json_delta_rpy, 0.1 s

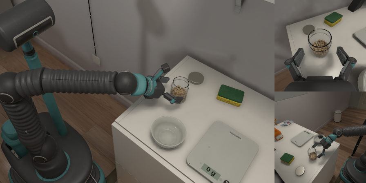R 431 438 59, 38 77 -51, 90 -44 1, 96. Camera 713 -133 765, -41 50 -76, 76 65 2

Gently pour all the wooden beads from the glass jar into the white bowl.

{"arm": {"position": {"x": 4.1, "y": 8.0, "z": -5.1}}}
